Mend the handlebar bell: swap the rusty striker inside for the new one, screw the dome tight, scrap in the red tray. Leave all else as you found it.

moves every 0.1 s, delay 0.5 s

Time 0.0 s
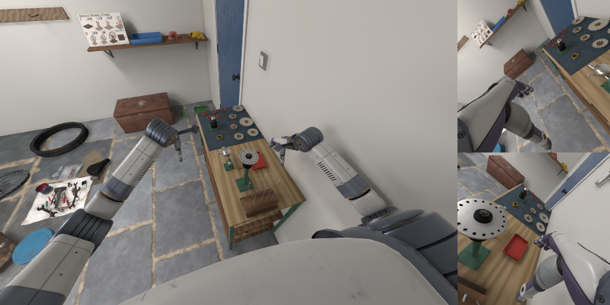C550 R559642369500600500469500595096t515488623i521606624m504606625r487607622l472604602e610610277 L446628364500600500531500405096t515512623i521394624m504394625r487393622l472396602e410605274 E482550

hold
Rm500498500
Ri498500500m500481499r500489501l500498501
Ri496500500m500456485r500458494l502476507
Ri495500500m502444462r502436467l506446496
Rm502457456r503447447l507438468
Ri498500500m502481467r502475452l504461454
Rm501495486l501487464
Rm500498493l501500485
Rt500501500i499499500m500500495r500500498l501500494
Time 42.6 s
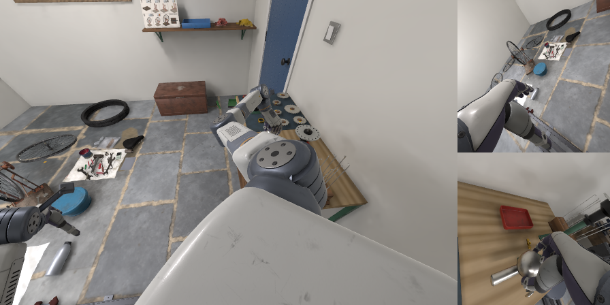C549 R560639411499600500580500440034t515512625i515580626m506543572r490541564l479539558e499588356 L370628290500600500588500452096t515512623i521394624m504394625r487393622l472396602e406606199 E439549

R500500499500446499500t499512499i501487499m500500497
R500500500501446500500t499511499i501488499m500500497r500501497l500501498
R500500500501448501500t499510499i501489499m500500497
R500499500501462501500t500504500i501494500m500500499r500500499l500501500
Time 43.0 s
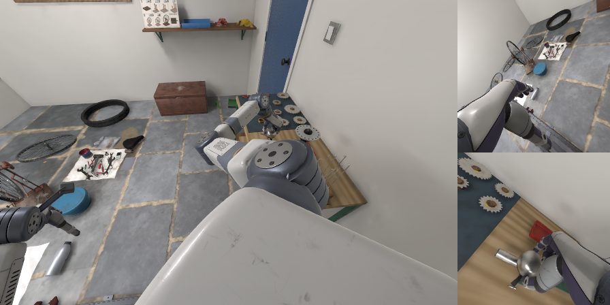C549 R560639411499600500599501513033t515514624i515581625m506543569r491540561l480539555e487598343 L370629290500600500588500452096t515512623i521394624m504394625r487393622l472396602e406606199 E439549

Rt501500500i501500500m500500502r500499501l500499501
R499500500500508501500t500498500i500502500l500499501
R499500500500531501500t500496500i500504500r500500501
R499500500500546500500
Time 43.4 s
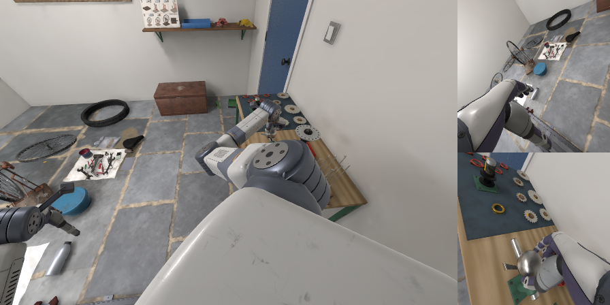C549 R561639411500600499565500576033t515514624i515581625m506543565r490541558l479540552e487605337 L370629290500600500588500452096t515512623i521394624m504394625r487393622l472396602e406605199 E439549

R499500500500553500500
R499500501500555499500t500498500m500500503r500500502l501500502e490477514
R500500501499555499500m500500505
R501500501499557499500m500500505l500501504
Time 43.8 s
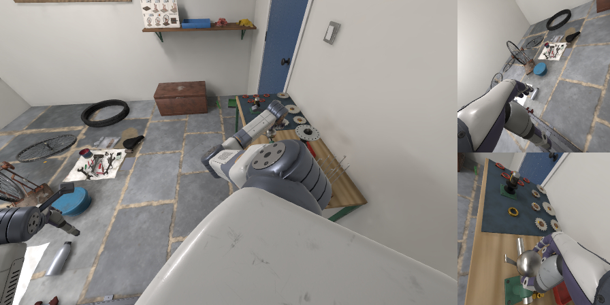C549 R561639411500600500554501584036t515512624i515583626m506543566r490540558l478539553e491609337 L370628290500600500588500452096t515512623i521394624m504394625r487393622l472396602e406606199 E439549

R501499501500558500500m500500504r500500502l500500503
R501499500500557500500t500504500i500496500m500500503r500500506l500500505
R501499500499554500500r500500505
R501500500499543500500i500496500
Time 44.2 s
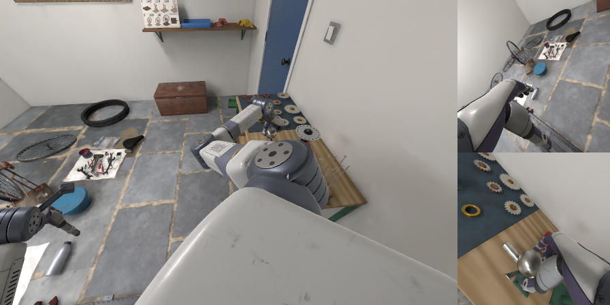C549 R560639411499600500596501528041t515509625i515586626m506543568r490540560l479539554e483599340 L370629290500600500588500452096t515512623i521394624m504394625r487393622l472396602e406605199 E439549

R501500500500525500500t500504500i500496500
R500500500500501500500t500503500
R499500500500475501500t501510499i501491499m500500498r500500498l500500498
R499500500500456501500t501516498i501484498m500500497r500500497l501500497e464520475
